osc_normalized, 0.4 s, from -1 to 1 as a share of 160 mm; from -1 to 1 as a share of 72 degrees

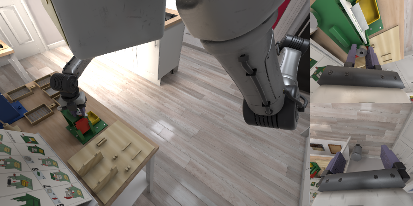R 575 -235 314, 3 7 -100, 52 -85 -4, 94. L -128 191 163, 0 0 -100, 92 -38 0, 27. Base. Camera -111 -393 721, 41 56 -72, 82 -57 3

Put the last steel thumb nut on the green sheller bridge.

[0.000, 0.000, 0.000, 0.000, 0.000, 0.000, -1.00, 0.000, 0.000, 0.000, 0.000, 0.000, -0.003, 0.10, 0.000, 0.000, 0.000]
